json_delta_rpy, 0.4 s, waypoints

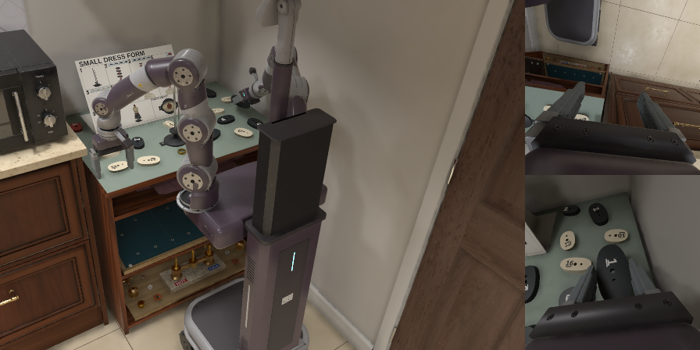R 624 -365 871, 77 1 -64, 1 -100 0, 57. L 247 373 981, 0 0 -100, 0 100 0, 94. Base. Camera -995 806 1884, 63 -52 -58, -59 -80 7

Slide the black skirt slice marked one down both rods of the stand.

{"right": {"position": {"x": -81.2, "y": 101.5, "z": 67.7}, "rotation": {"roll": 0.8, "pitch": 0.3, "yaw": 28.1}, "grip": 0.50}, "left": {"position": {"x": 0.0, "y": 0.2, "z": 0.0}, "rotation": {"roll": -0.1, "pitch": -0.1, "yaw": 0.0}}, "base": {"forward": -0.1, "left": 0.0, "turn_left": 0.0}}
